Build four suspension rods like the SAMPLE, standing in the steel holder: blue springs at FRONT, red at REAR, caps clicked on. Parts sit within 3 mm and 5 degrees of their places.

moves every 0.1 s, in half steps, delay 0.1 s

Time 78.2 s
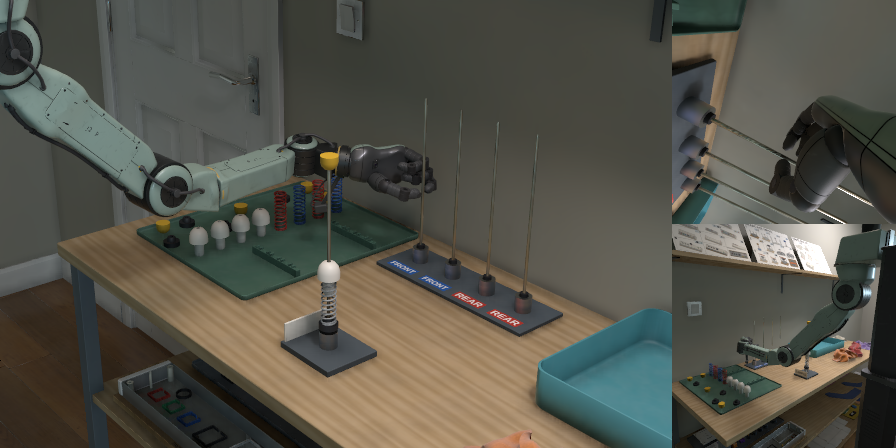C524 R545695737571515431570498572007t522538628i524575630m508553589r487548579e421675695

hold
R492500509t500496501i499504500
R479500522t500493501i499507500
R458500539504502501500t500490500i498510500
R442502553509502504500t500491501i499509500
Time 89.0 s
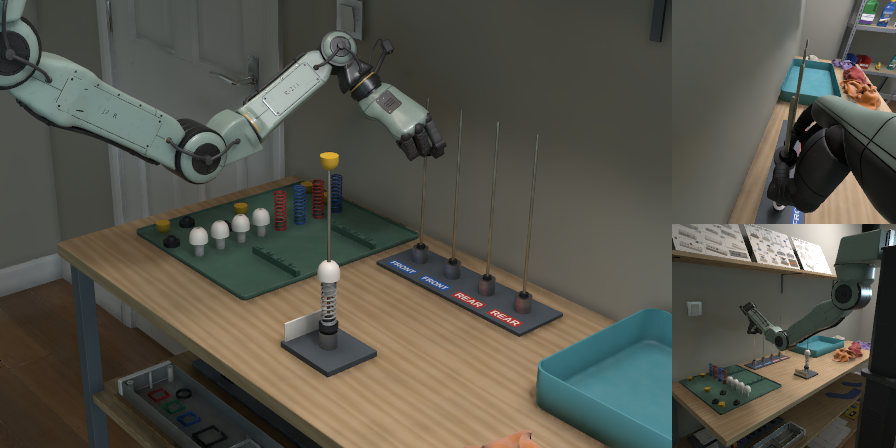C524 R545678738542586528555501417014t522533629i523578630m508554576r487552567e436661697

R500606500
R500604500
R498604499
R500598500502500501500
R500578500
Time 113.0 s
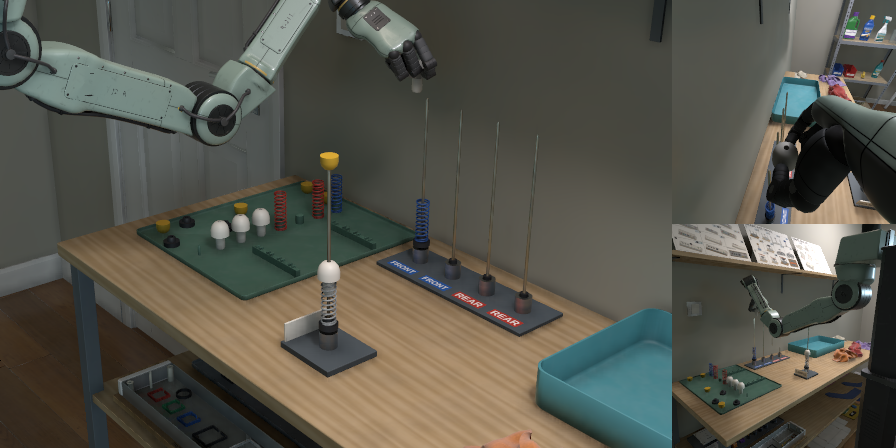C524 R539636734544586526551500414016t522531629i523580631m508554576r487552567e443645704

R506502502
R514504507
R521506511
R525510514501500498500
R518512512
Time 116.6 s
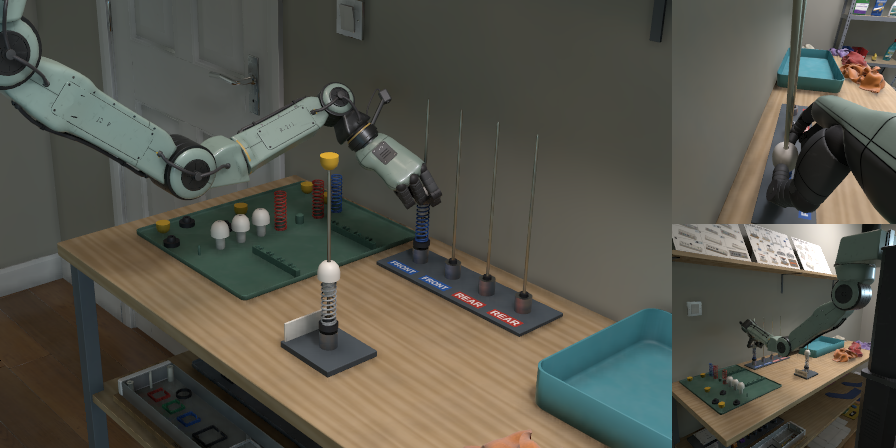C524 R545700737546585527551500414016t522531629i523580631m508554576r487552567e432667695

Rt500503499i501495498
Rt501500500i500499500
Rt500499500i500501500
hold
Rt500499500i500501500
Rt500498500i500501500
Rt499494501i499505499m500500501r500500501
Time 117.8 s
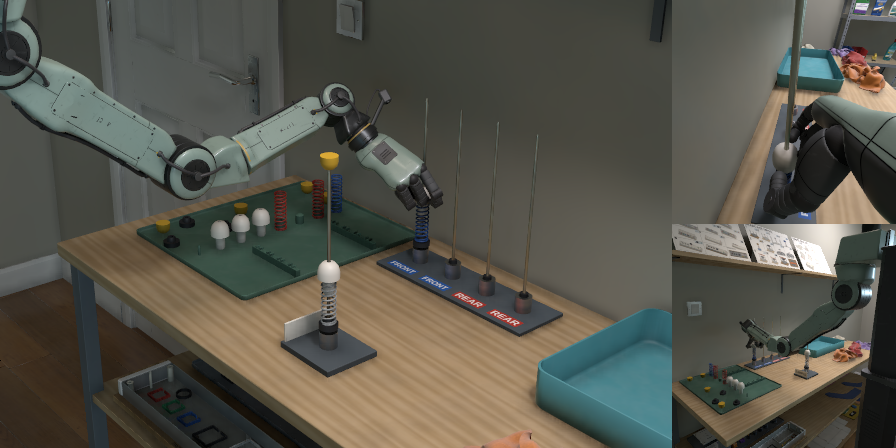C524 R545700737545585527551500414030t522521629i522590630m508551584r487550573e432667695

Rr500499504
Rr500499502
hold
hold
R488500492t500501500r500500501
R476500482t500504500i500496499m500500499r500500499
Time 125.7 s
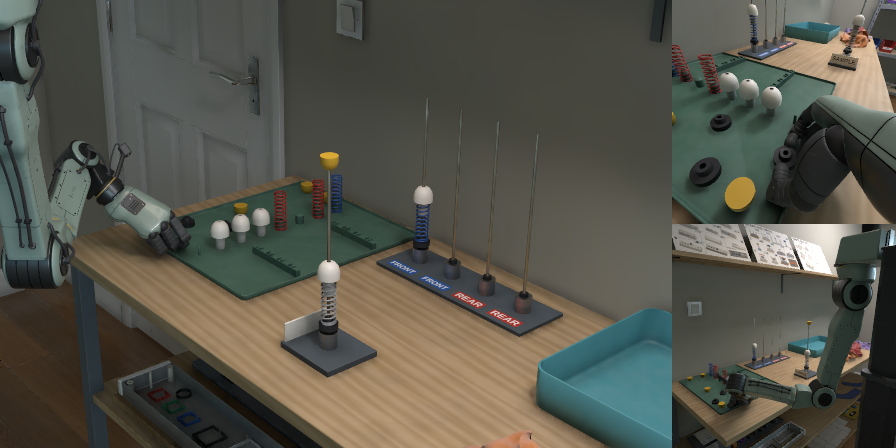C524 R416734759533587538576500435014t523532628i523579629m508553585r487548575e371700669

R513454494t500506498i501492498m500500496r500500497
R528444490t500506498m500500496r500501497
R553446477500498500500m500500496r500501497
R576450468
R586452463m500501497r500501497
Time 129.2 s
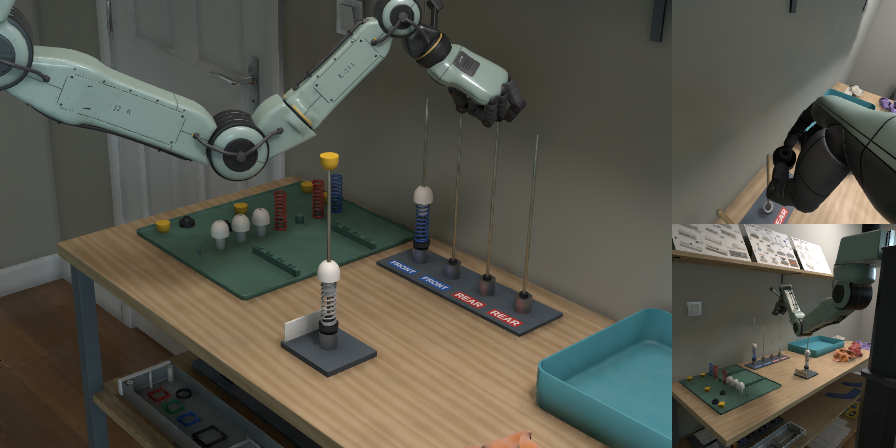C524 R569644698525587542585502447014t523532629i523578631m508554576r486552567e459647670

hold
hold
hold
hold
R499502502
hold
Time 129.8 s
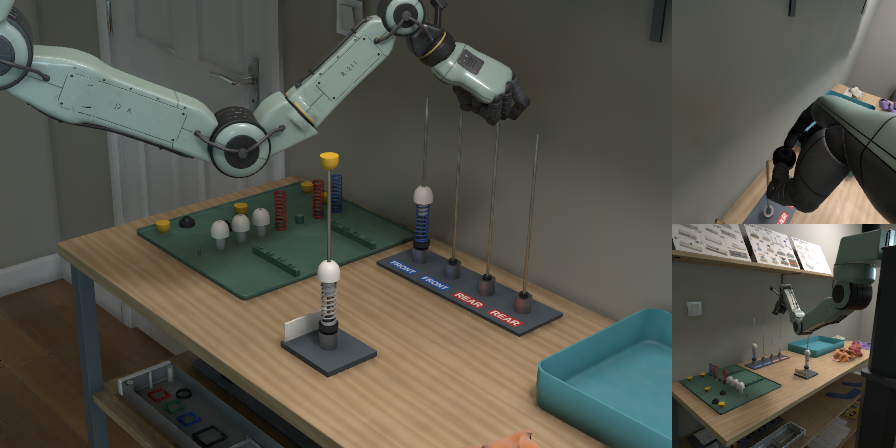C524 R570643697526587543584501446014t523532629i523578631m508554576r486552567e460646669

R501500503
hold
hold
Rt499506498
R501500506
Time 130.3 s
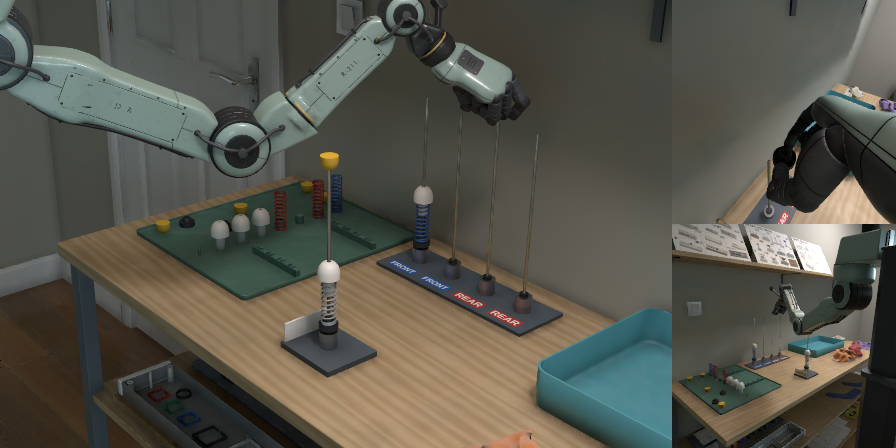C524 R570644698526587543584501446014t523532629i523578631m508554576r486552567e459646670

R509502515
R515506521502500501500
R514508523
R509512515
R504514505500500500500
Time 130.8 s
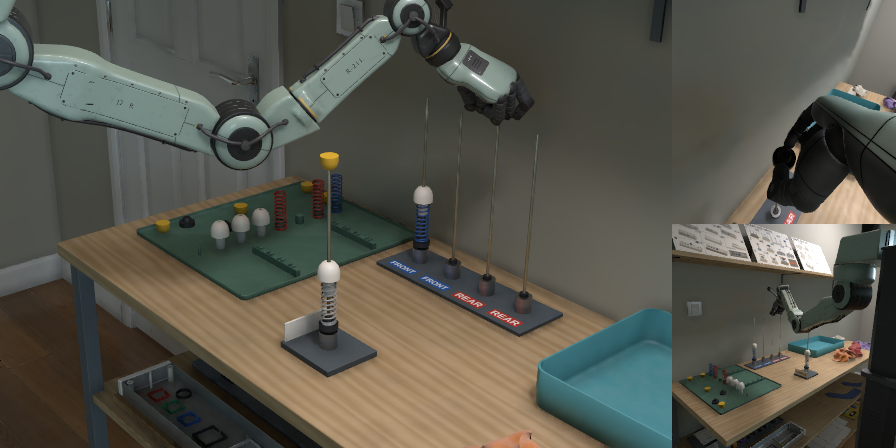C524 R572645703525587543584502447014t522532629i523578631m508554576r486552567e460643672

R500516500
R500518500
R500530500
R500548500
R500568500
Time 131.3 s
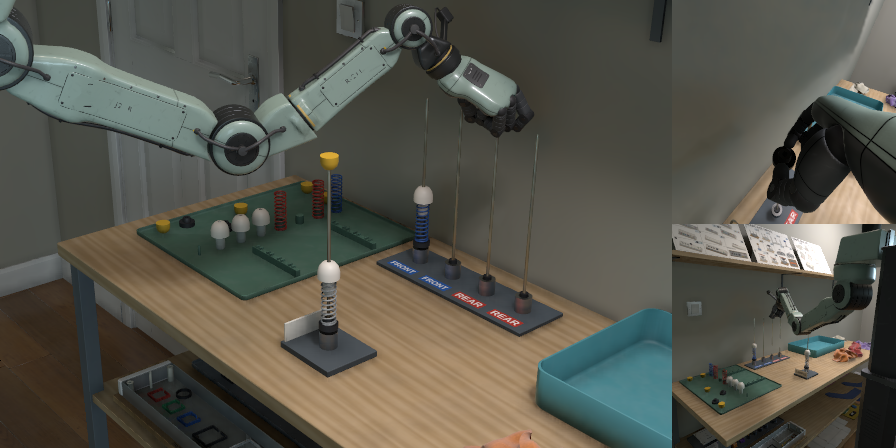C524 R573652703525587543584502447014t522532629i523578631m508554576r486552567e459646672

R500590500
R500602500
R500606500
R500606500t500508497i502492497
R498606499
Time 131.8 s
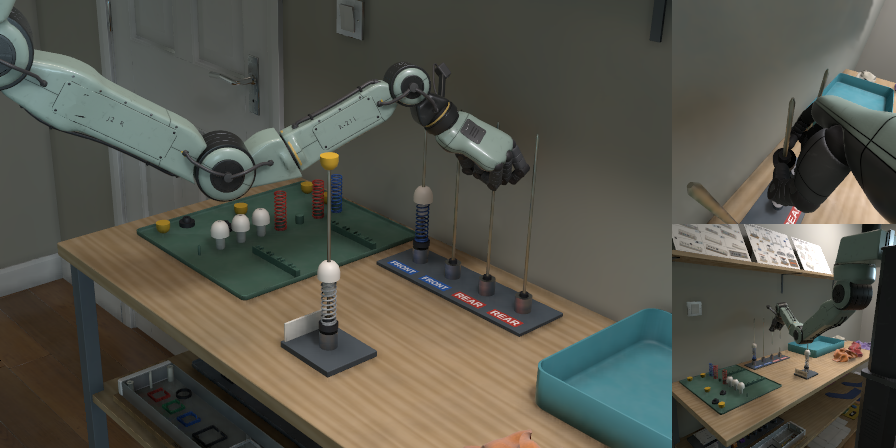C524 R573678703525587543585503447014t522533629i523577630m508554576r486552567e453657670

R498604499
R500604500
R500604500
R500602500
R500588500
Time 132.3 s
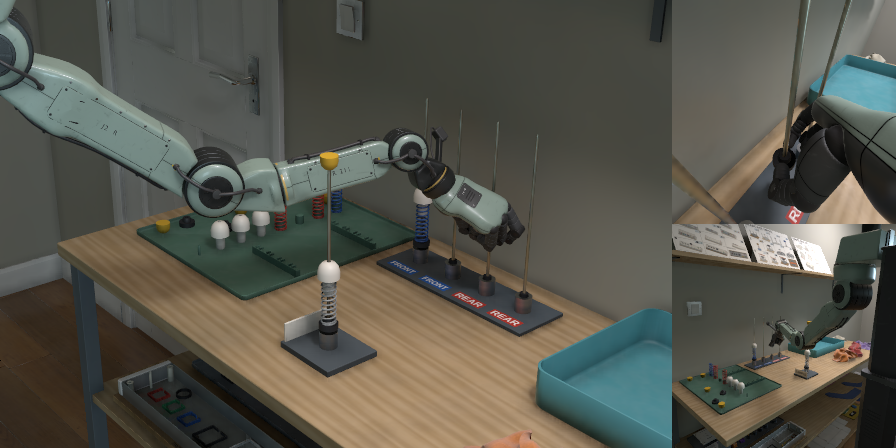C524 R573708703524587543585503447013t521533629i524577631m508554576r486552567e448663669

R500566500
R500544500
R500530500
R500518500
hold
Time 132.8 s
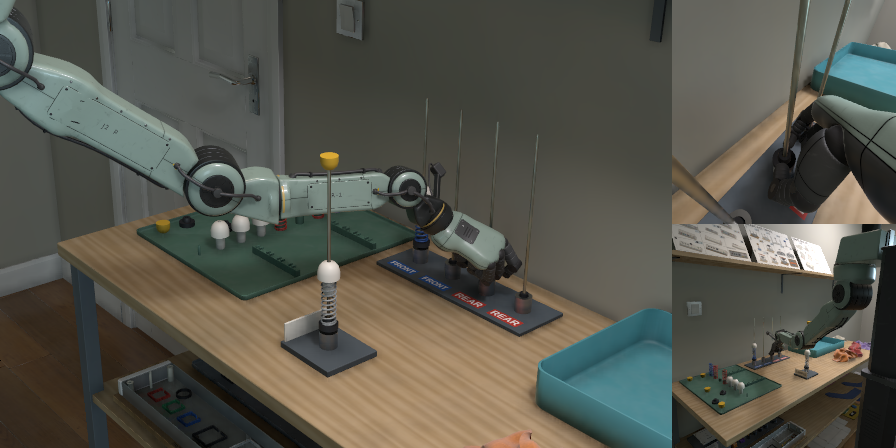C524 R573723703525587543585502447013t522533629i524577631m508554576r486552567e449663669

hold
hold
hold
Rt501507497i500493497
Rt500503499i500497499
Rt499500500i501500500
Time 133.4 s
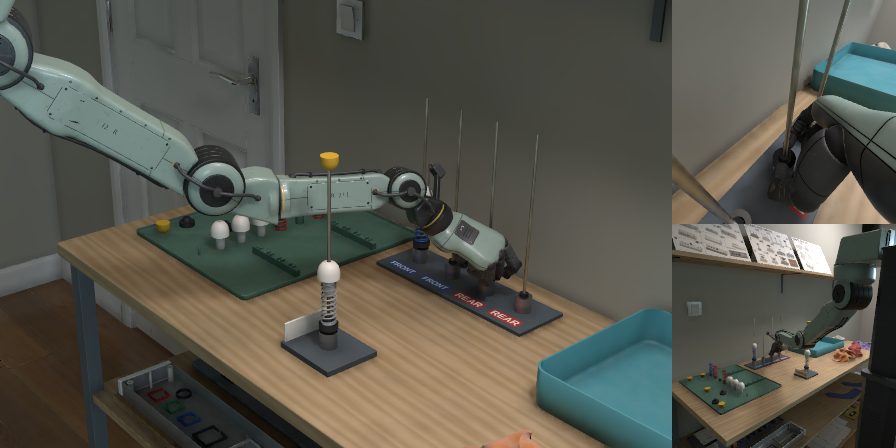C524 R573723703525586543584502447013t522533629i524577631m508554576r486552567e449663669

Rt500499500i501500500
Rt500498500i500501500
Rt500498500i500502500
Rt500497500i500503500
Rt500494500i499507500m500499502r500499502
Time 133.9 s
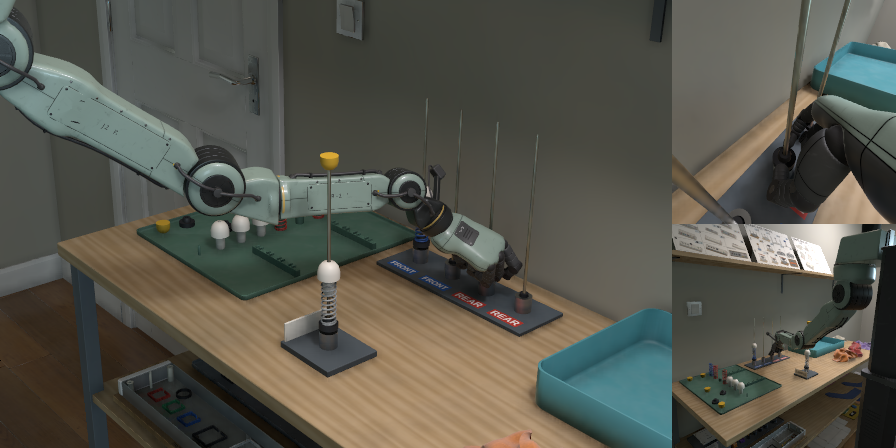C524 R573723703525587543584502447016t522531629i525579631m508554576r486552567e449663669

Rt500494500i498508500m500499507r500498506
Rm500500507r500499506
Rt500499500m500500507r501499507
Rm500500507r501499506
Rr500498505
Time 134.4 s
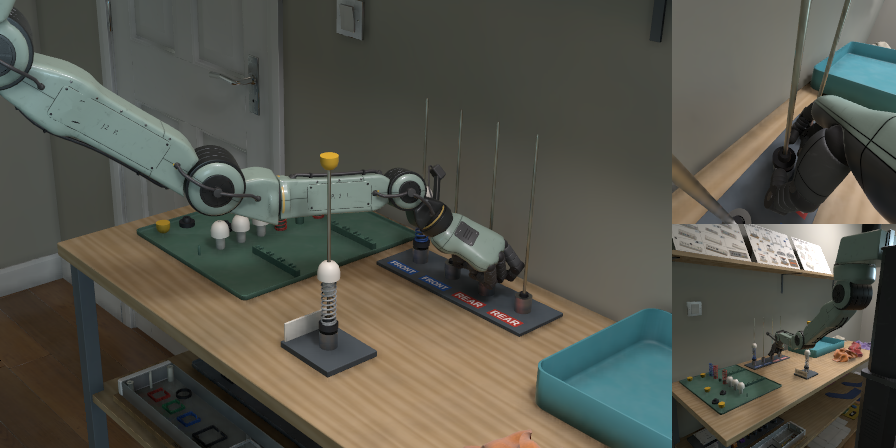C524 R573723703525587543584502446026t522525629i523588631m508553585r486550575e449663669

Rm500500503r500499503
hold
hold
R489500491t500501500i499499500
R478500483t501503499i500497499m500500499r500500499
R464498479t500502500i500498500m500500501r500500501
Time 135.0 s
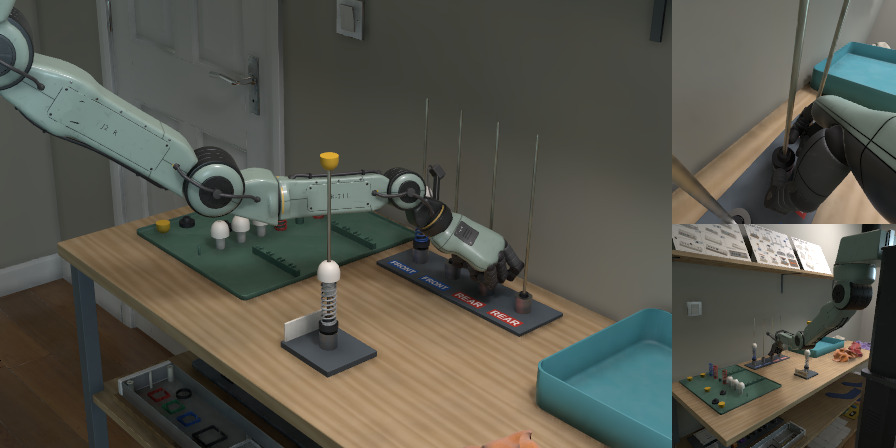C524 R572723702525587543584502446026t522525629i522588631m508552589r487549579e447664668

R450494477t500501500m500500501
R439490491500498500500r500500501
R434480514500496500500
R427472531500494500500
R418470542
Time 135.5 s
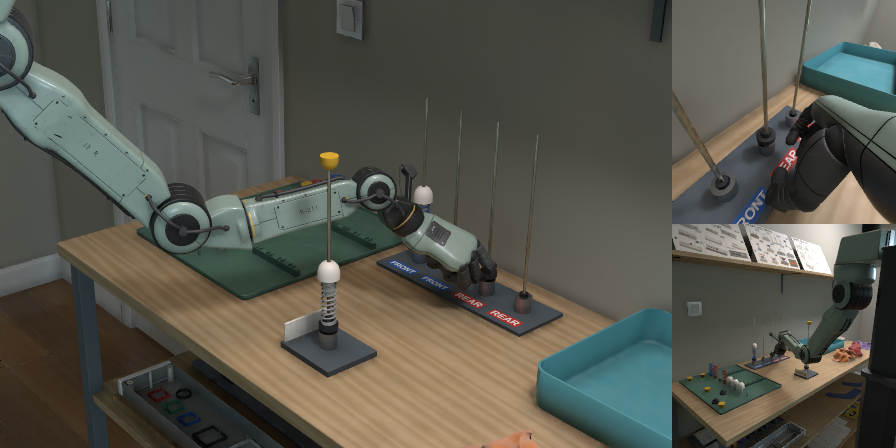C524 R558720699525587543585502447023t522527629i522586631m508552590r487549580e433680665

R413468549502494501500
R413464549501494503500
R413464549499494502500
R415466550500494500500
R415466550500494500500
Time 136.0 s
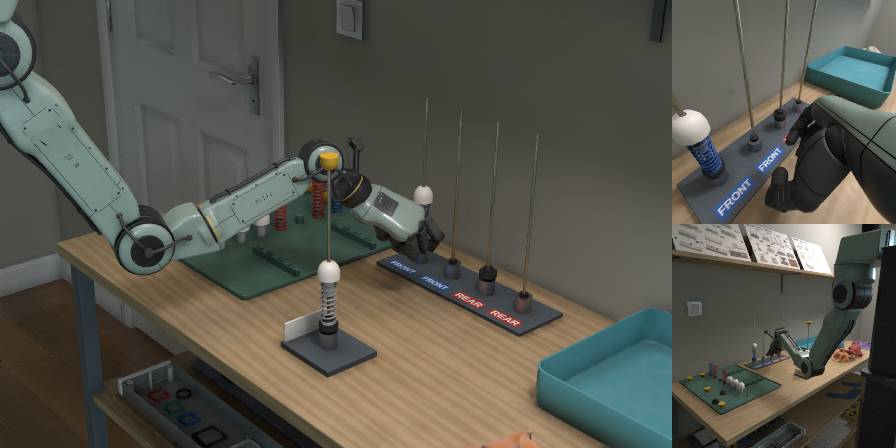C524 R534711711524587544587501451023t522527629i522586631m508552590r487549580e416690666

R412466550501492503500
R412468550501492503500
R412472550
R410476551499494502500
R410480551500492500500
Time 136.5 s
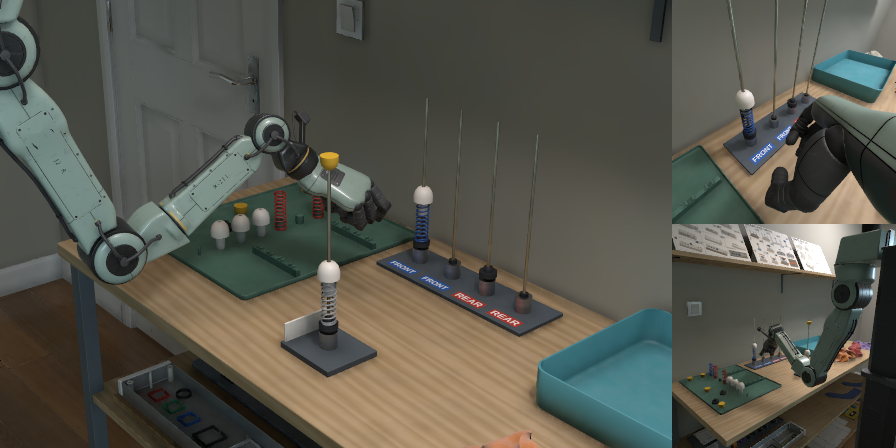C524 R512702722522586545589501455023t522527629i522586631m508552590r487549580e403695668

R410484551
R410490551501494503500
R408496552501492503500
R408500552499492502500
R407506551499494502500
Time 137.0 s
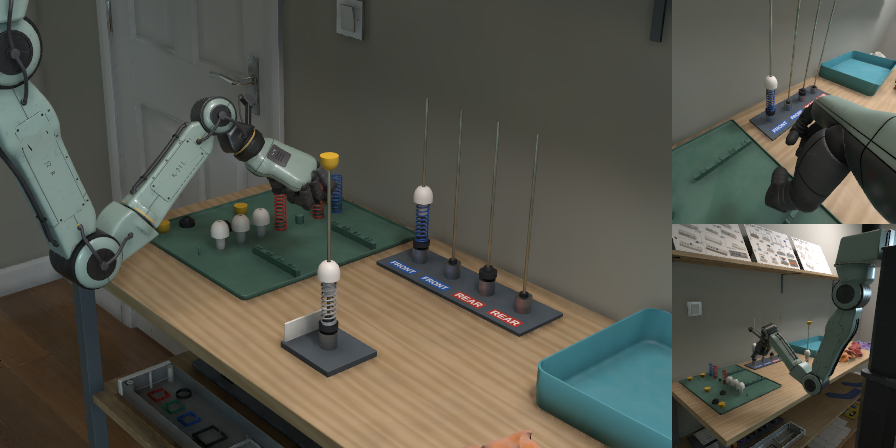C524 R484698737520586546592501460023t522527629i522586631m508552590r487549580e392698669

R407510551500494500500
R408514552502494501500
R408520552501494503500
R410526551499494502500
R410528551500494500500
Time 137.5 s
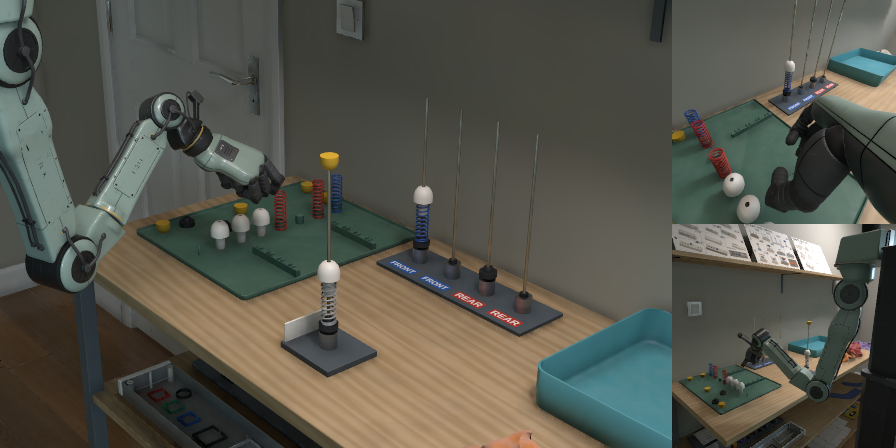C524 R458701750518587547593500464023t522527629i522586631m508552590r487549580e382700668

R410528551502492501500
R411528549
R412528547499494502500
R411528549499492502500
R412528550
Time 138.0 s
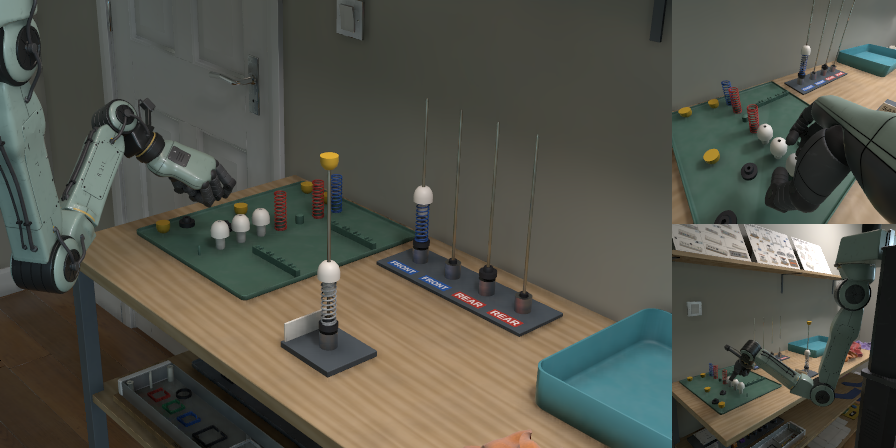C524 R432709763516587547595500469023t522527629i522586631m508552590r487549580e375700667

R416530548500494500500
R426536540
R448550525501496503500
R471554515
R488544507
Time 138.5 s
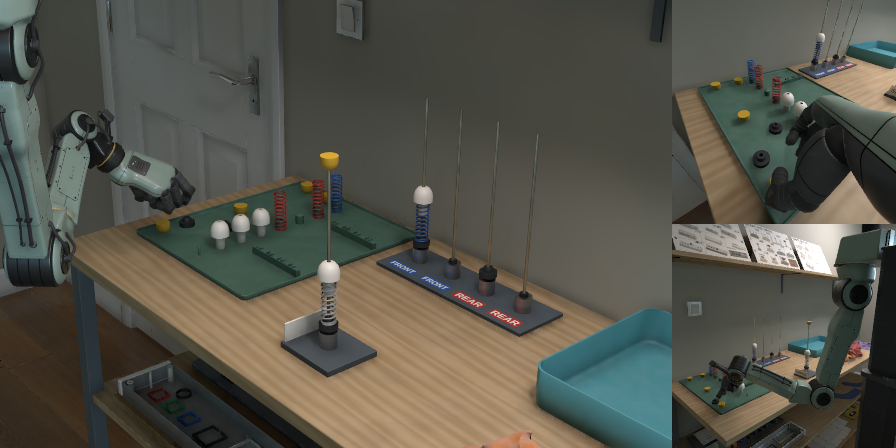C524 R411719774514587548596499472023t522527629i522586631m508552590r487549580e371700670

R497528501
hold
hold
hold
R500500500
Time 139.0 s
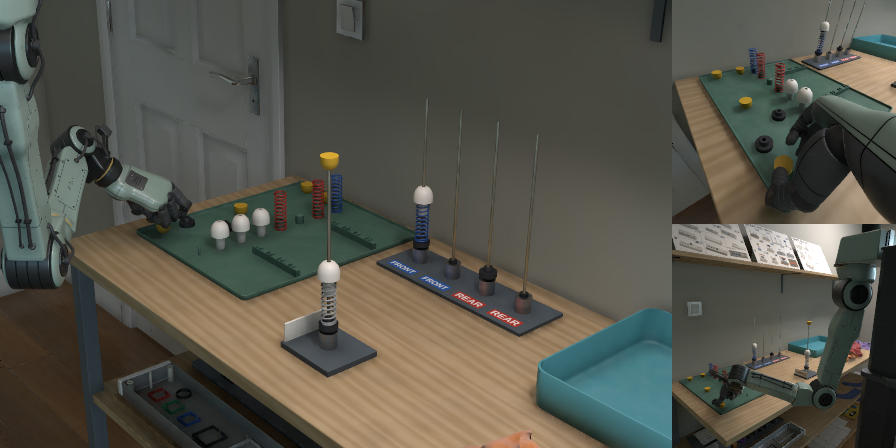C524 R409725775513587548596500473023t522527629i522586631m508552590r487549580e371700669

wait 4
R501506498
R501516498
R500526500
R499530502
R500526500
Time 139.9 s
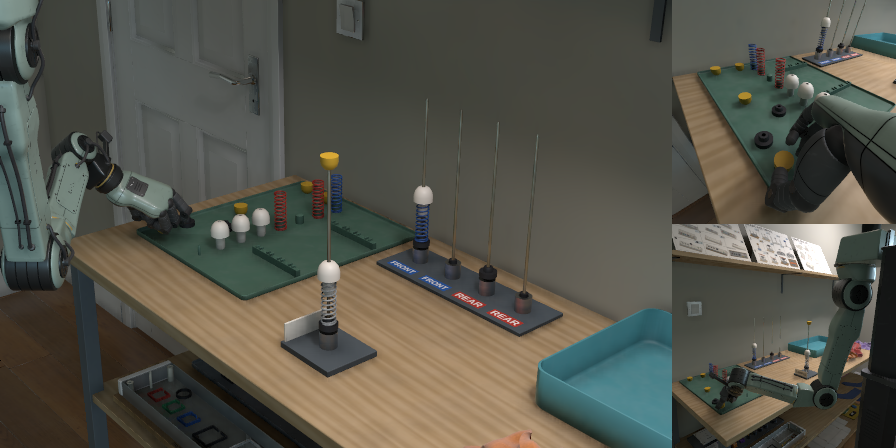C524 R410730775513587548596500473023t522527629i522586631m508552590r487549580e371700668

R500518500
R501510498
hold
R500500500
hold
Rt500502500i500498500
Rt500505500i500495500
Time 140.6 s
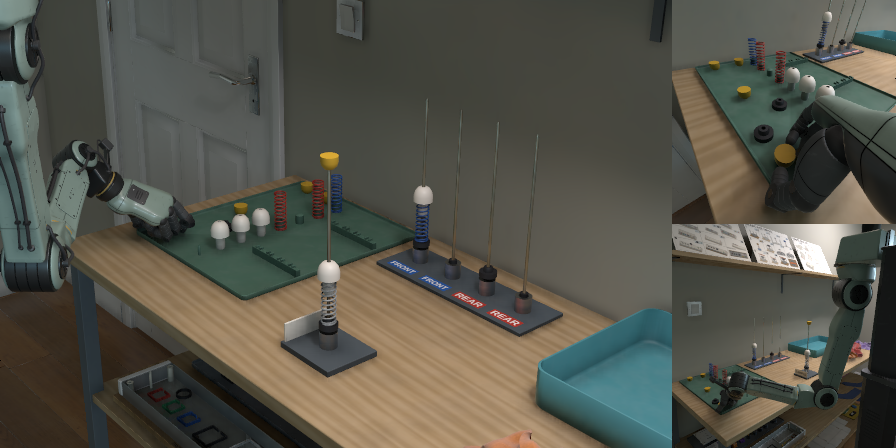C524 R410733775513587548596500473023t522527629i522586631m508552590r487549580e371701667

hold
Ri501495500
Rt500502500i501495500
Ri501495500
Rt500498500i500499500
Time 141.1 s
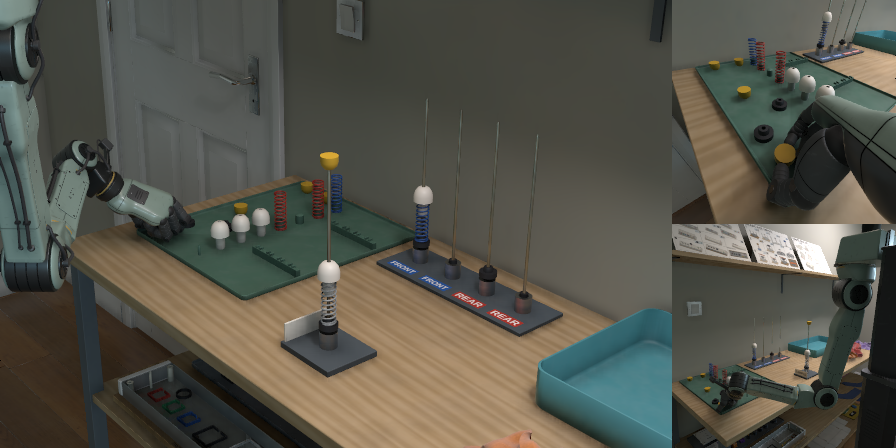C524 R410733775513587548596500473014t522532629i523578631m508552590r487549580e371701667

Rt501505498i501494497m500500498r500500498
Rt502513495i502488494m500499496r500500496
Rt502518493i503484492
R500498500t501516493m500500496r500500496
R500486500t501517493i503483492m500500496r500500497
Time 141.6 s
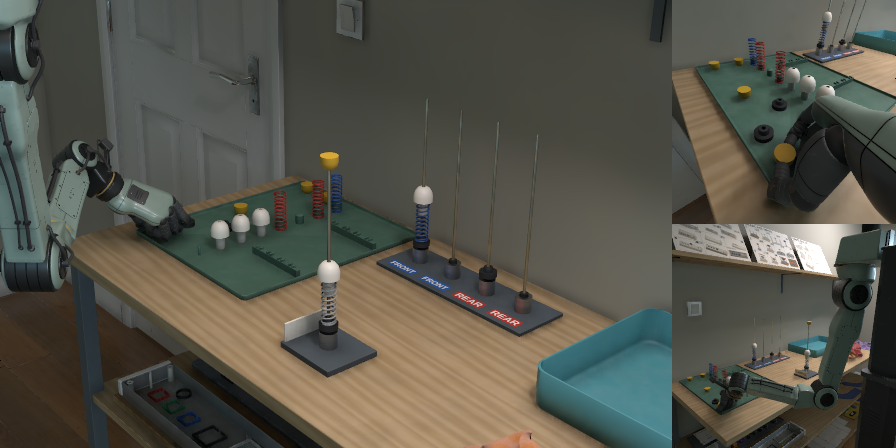C524 R410733775513587548596500473011t523534628i524576630m508552586r487549576e371701667

R503472499m500500496r500500497
R512454496m500500496r500500497
R528442490500502500500m500500496r500501497
R554440483500506500500
R576444475500508500500m500501497r500501497
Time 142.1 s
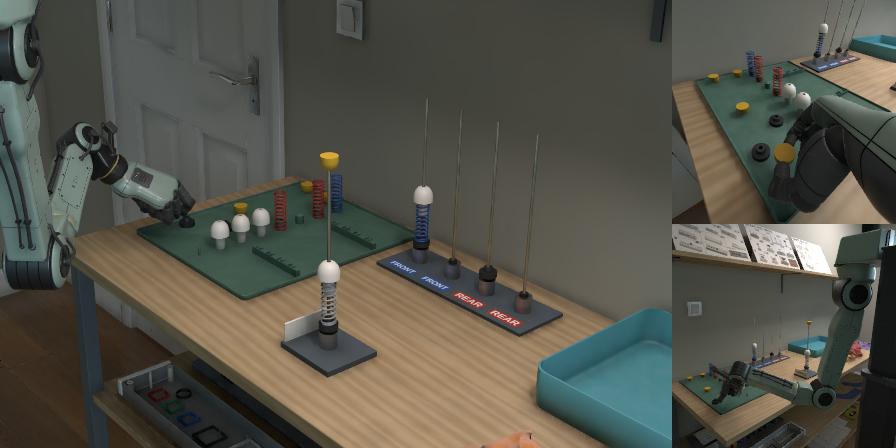C524 R414722773513587548596501472010t522535628i524577630m508552579r487549571e371700668

R583446471500510500500
R583446471498510499500
R585446472499508497500t502516493m500501498r500501498
R585444472501508498500
R586444470500510500500
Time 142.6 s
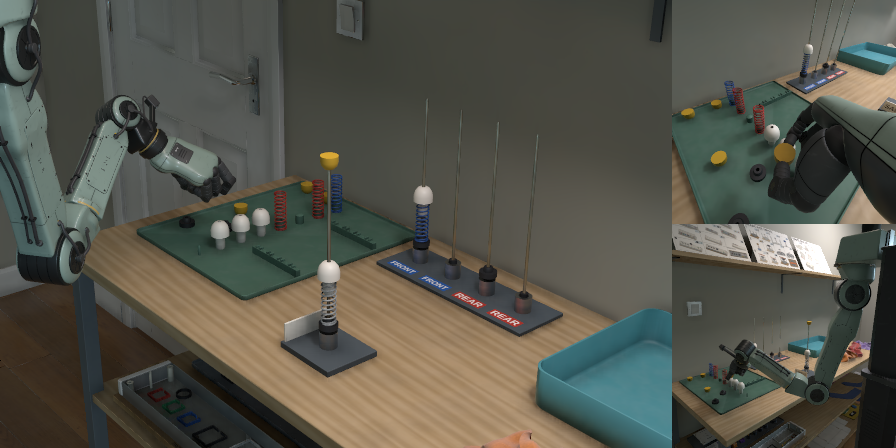C524 R438707766517587547594501465011t522535628i524577630m508554576r487551568e377699672

R586446470498510499500
R585446472499510497500
R583446471499510497500
R583444471500510500500
R586444470500510500500
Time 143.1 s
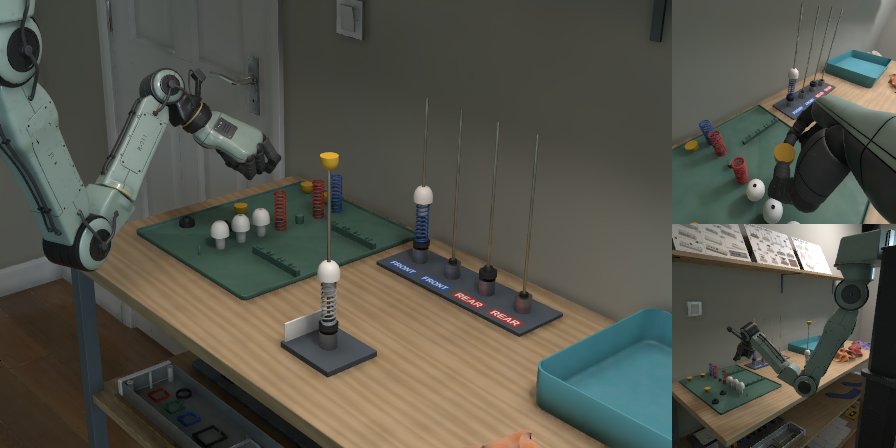C524 R462691758521587545590501457011t522535628i524577630m508554575r487551567e387696680

R586446470499510497500
R585446472499510497500
R583446471500508500500
R583444471500508500500
R586444470499510497500
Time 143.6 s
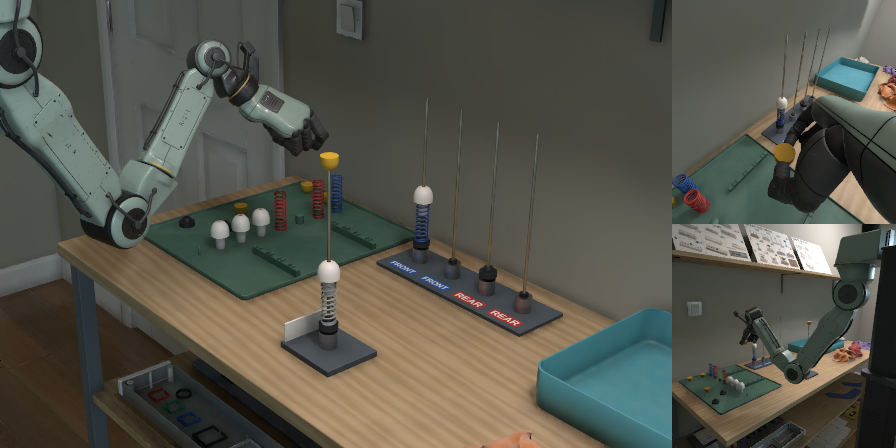C524 R486676750524587543586501450011t522535628i524577630m508554575r487551567e403688688

R585444472499510497500
R583446471500510500500
R583446471500508500500
R583444471501508498500
R583444471501510498500
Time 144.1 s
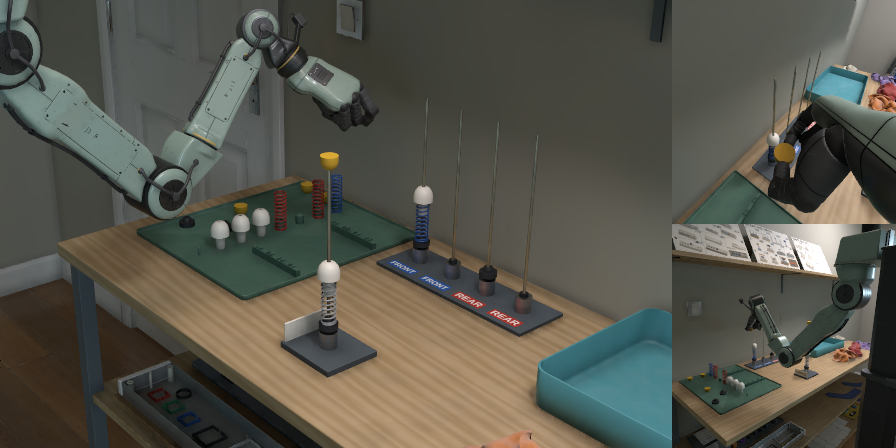C524 R508662743528587541582501443011t522535628i524577630m508554575r487551567e421676694

R585446469499510497500
R583446471499508497500
R579448475501508498500
R570454477501508498500
R549468484
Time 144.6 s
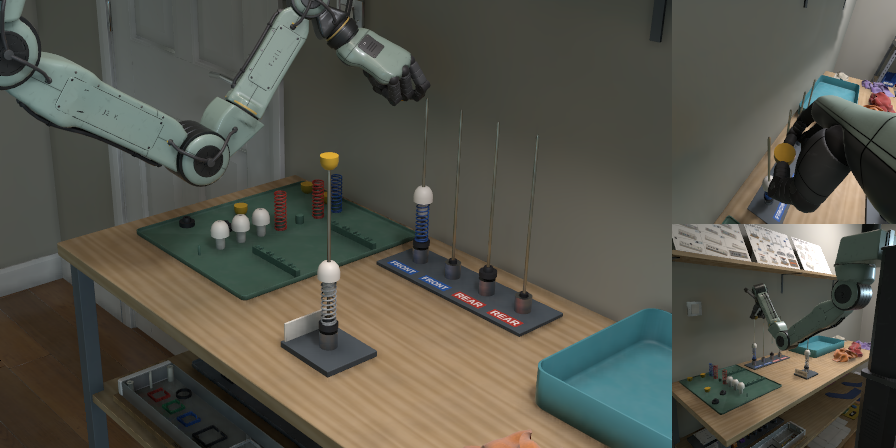C524 R534646735532587539577501436011t522535628i524577630m508554575r487551567e438660695

R528480490499504497500
R512490496
hold
R499500502500500500500
hold
R502502501
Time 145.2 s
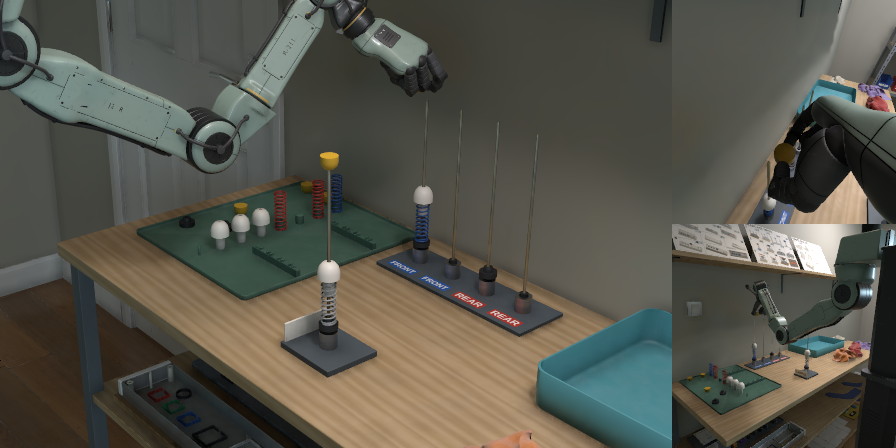C524 R540642733533587538575500434011t522535628i524577630m508554575r487551567e444654695

R508504510
R515506517
R518508519
R518512519
R510514511
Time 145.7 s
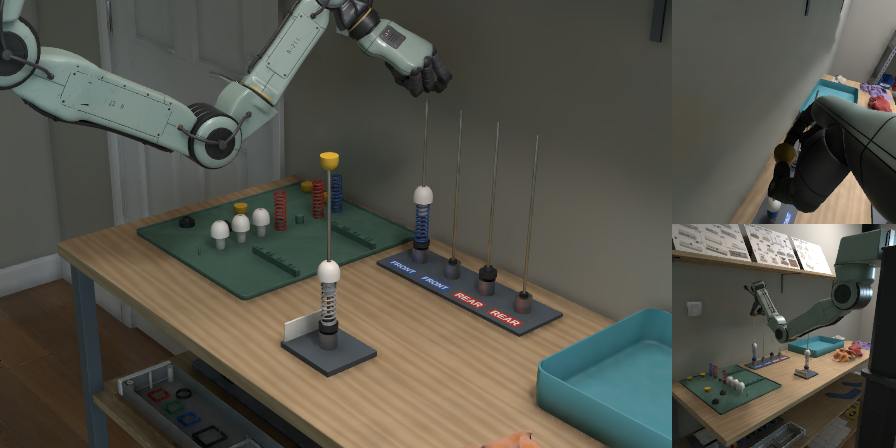C524 R542643736533587537575500434011t522535628i524577630m508554575r487551567e444652696

R502516504
R499516502
R500516500
R500518500
R500518500
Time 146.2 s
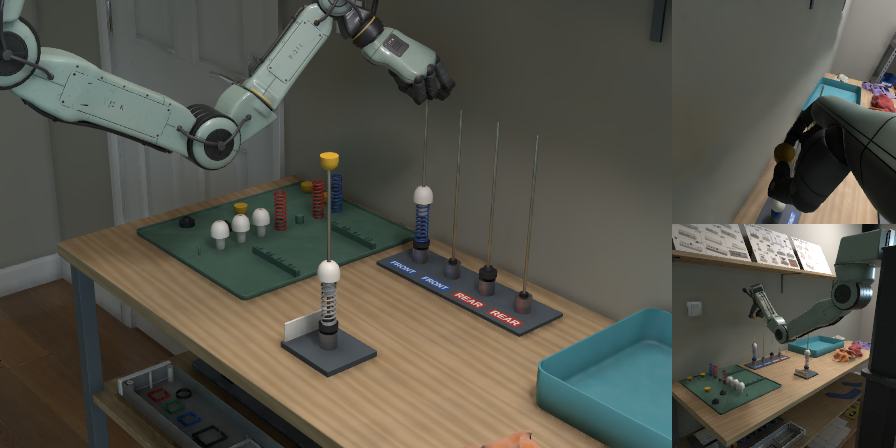C524 R544648738533587538575500434011t522535628i524577630m508554575r487551567e443653696

R500516500
R498514499
hold
hold
hold
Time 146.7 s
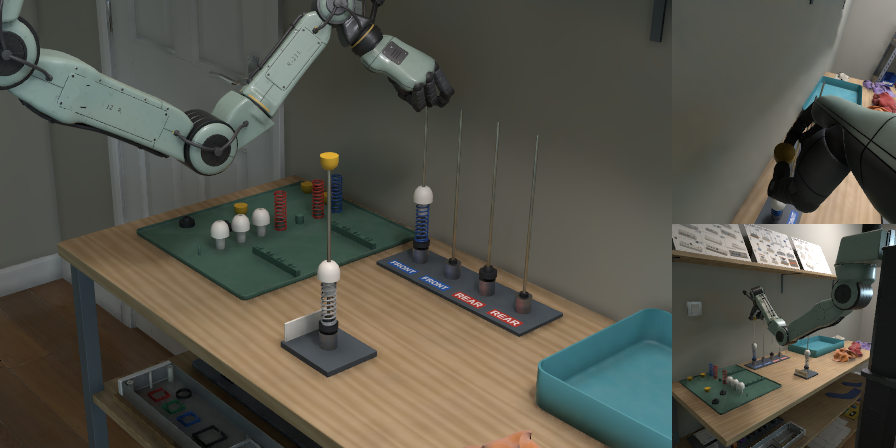C524 R544651738533586538575500434011t523535628i524577630m508554575r487551567e442655695

R502500501
R502492501
R502486501
R500480500
Rt503516493i503482491r500501500
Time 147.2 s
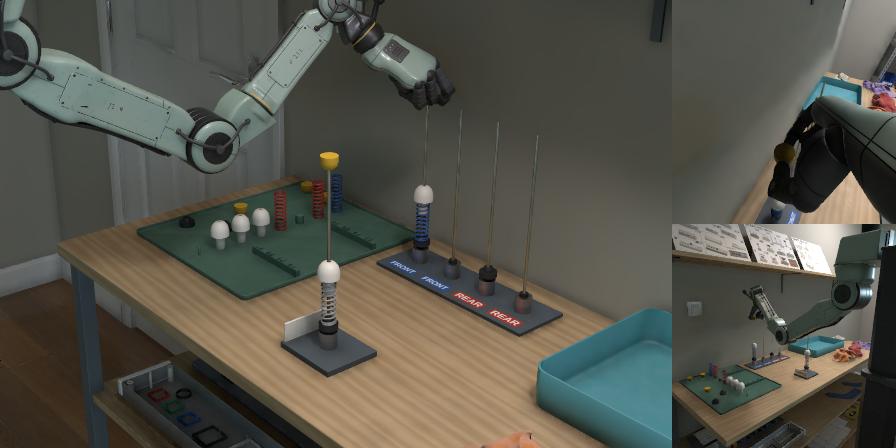C524 R544650738533587538575500434011t522535628i524577630m508554575r487551567e443654696

hold
hold
R500498500
hold
R498502499
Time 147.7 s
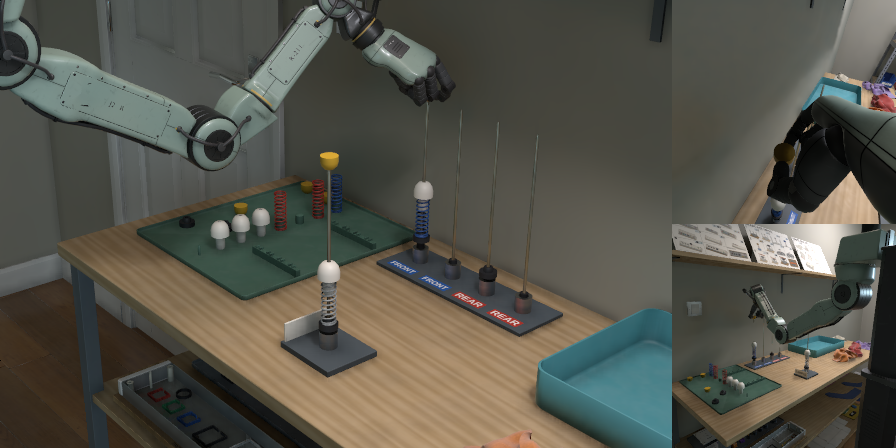C524 R544648738533587538575500434011t523535628i524577630m508554575r487552567e443653696

R498508499
R500512500
R500510500
R498506499
R498502499
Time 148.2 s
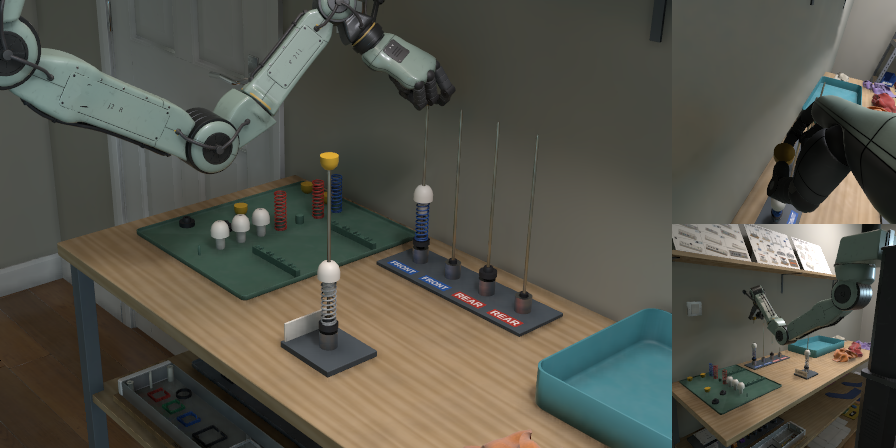C524 R544650738533587538575500434011t523535628i524577630m508554575r487552567e443655695

hold
hold
Rt501508497i501490496
Rt499500500i500499500
Rt500499500i500501500
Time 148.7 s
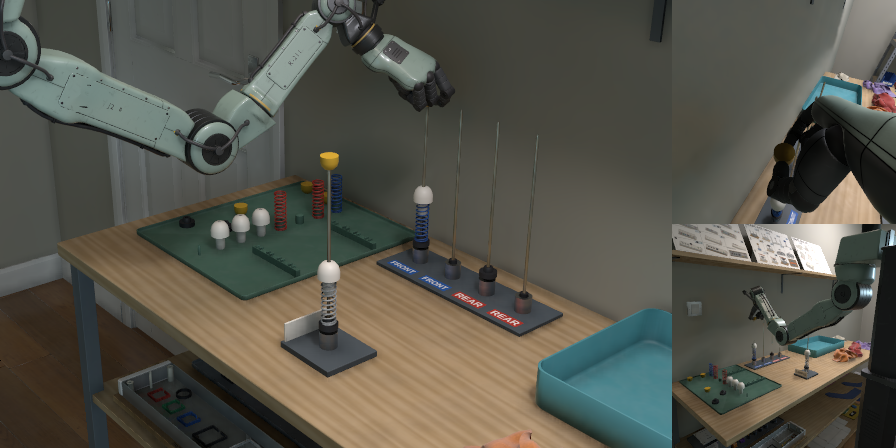C524 R544650738533587538575500434011t523535628i524577630m508554575r487552567e443655695

hold
Rt500499499i500500499
Rt500499500
Rt500494501i500504499m500500501r500500501
Rt500491501i499508500m500499506r500498505
Rt499493500m500498509r500499506
Rt499499499i499503500m500498509r500499506
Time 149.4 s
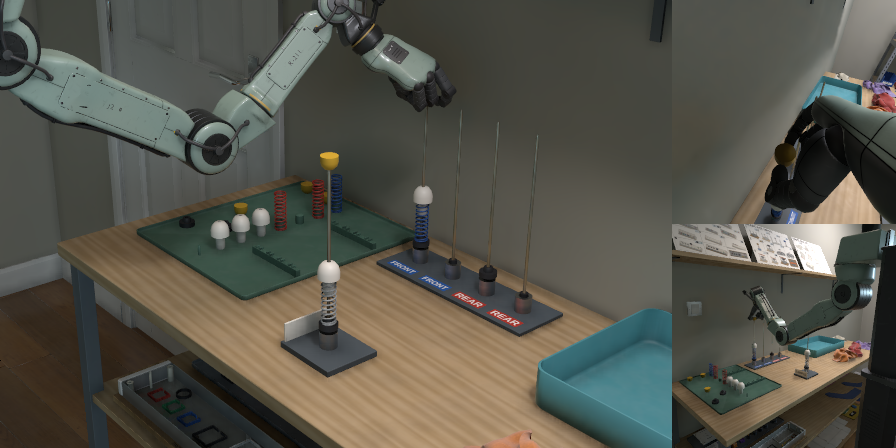C524 R544651738533587538575500434022t523527629i523583630m508553577r487551569e443655695

Rm500500507r500499506
Rm500501505r500498505
Rt500501500r500499504
hold
hold
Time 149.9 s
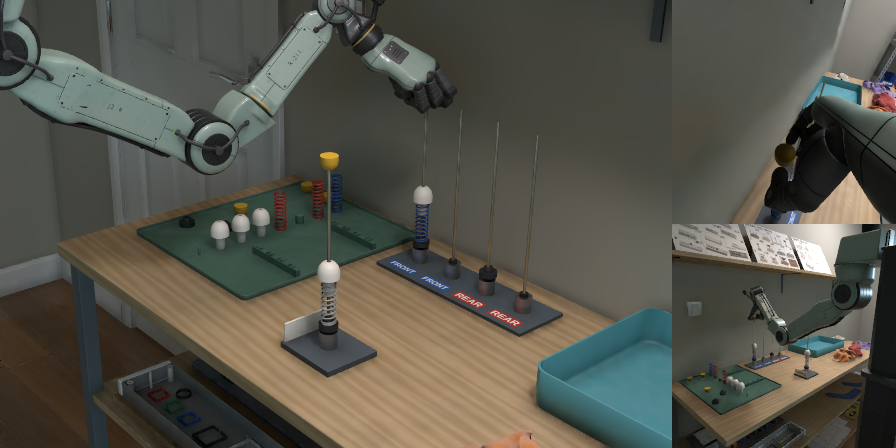C524 R544651738533587538575500434024t522526628i522586630m508553589r487549579e443655695

R488500492t500499500i500501500
R475500484
R458504477500498500500
R440512475500496500500
R428530496500490500500
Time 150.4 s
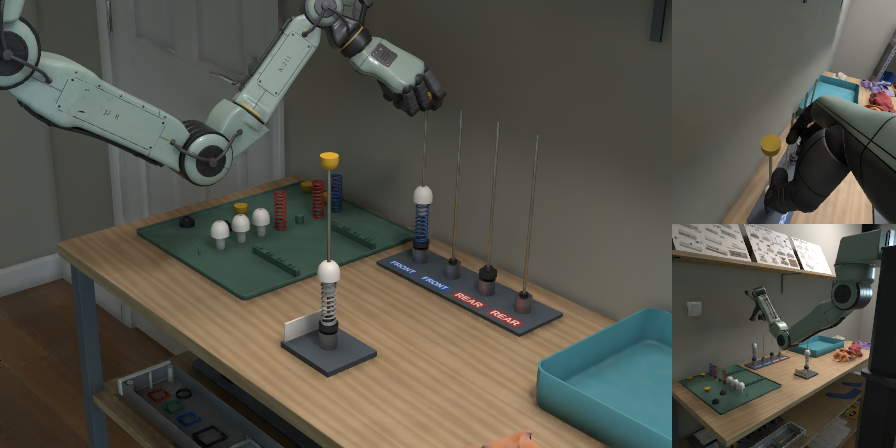C524 R537651734533586538576500435025t522526628i522587630m508553589r487549579e440660694

R423544524500484500500
R419554536499482502500
R419556540499482502500
R419556540499482502500
R419556540501480503500
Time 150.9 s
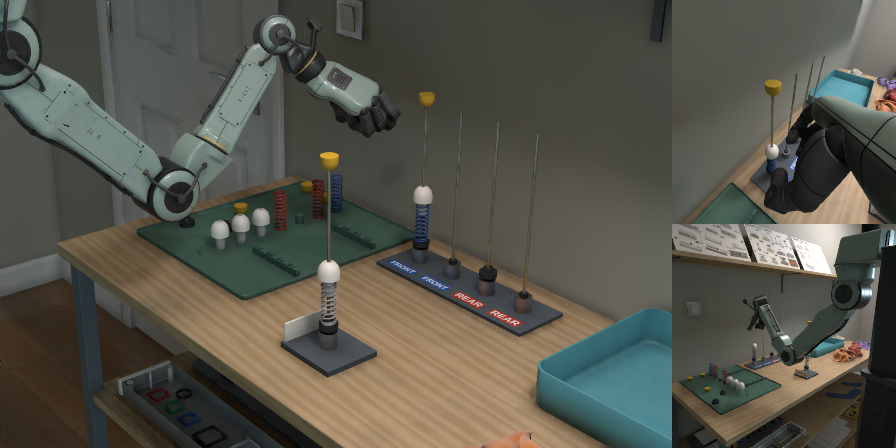C524 R515664740527586542585499447025t522526628i522587630m508553589r487549579e425676690

R418556542502480501500
R419556540500480500500
R419556540499480502500
R419556540501482503500
R419556540502482501500
